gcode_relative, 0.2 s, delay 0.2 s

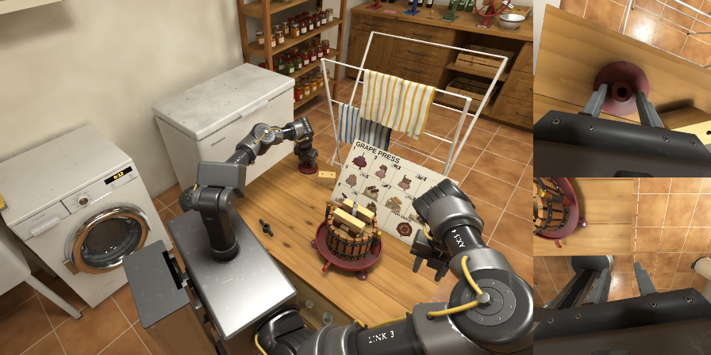R 469 -270 1102, 0 -1 -100, 45 -89 1, 41. L 707 508 811, 24 9 -97, 35 -94 0, 52. Base. Camera -53 -415 1825, 36 64 -68, 84 -53 -6

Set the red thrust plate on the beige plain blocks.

T2 G91 G1 X0.2 Y0.0 Z-1.8
